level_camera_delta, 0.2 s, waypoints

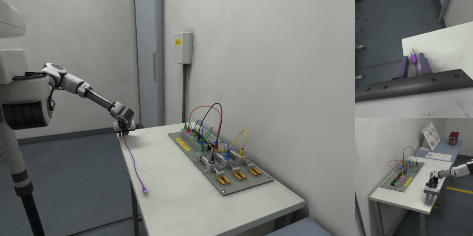R -310 469 1063, -27 72 63, 92 1 38, 28. Base. Camera 1335, 0 33 94, 100 -1 0

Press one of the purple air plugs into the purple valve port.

R500501501500500500472 B500500500
